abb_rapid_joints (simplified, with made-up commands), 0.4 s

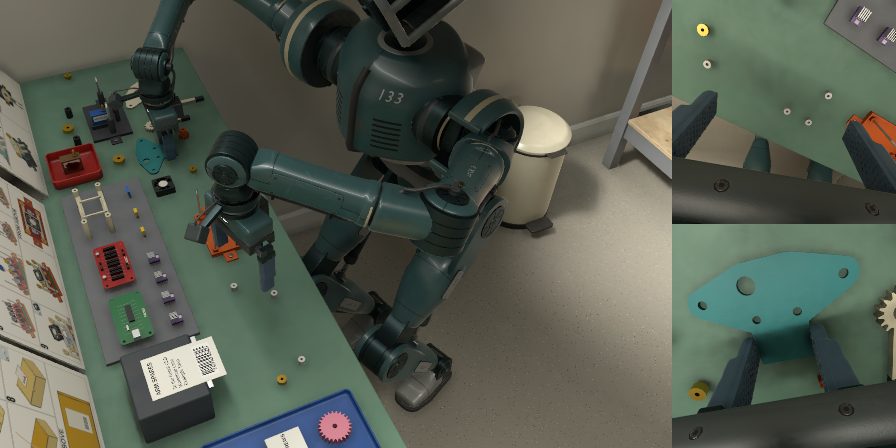R joints -33 110 25 120 -80 74 55, 367 -355 832, 0 0 -100, -29 -96 0, 45. L joints 109 28 -89 79 -75 103 -127, 508 134 991, 0 0 -100, 0 -100 0, 110. Torso joints 258. Base. Camera 899 772 1839, -47 -51 -72, -75 66 2
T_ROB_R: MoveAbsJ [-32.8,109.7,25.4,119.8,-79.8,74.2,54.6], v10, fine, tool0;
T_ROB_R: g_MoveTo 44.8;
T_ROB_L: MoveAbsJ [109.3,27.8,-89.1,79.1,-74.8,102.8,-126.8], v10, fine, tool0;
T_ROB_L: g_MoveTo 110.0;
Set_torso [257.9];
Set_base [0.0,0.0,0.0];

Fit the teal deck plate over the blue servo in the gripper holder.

T_ROB_R: MoveAbsJ [-26.7,108.3,25.9,118.3,-76.5,80.5,52.0], v100, fine, tool0;
T_ROB_R: g_MoveTo 34.8;
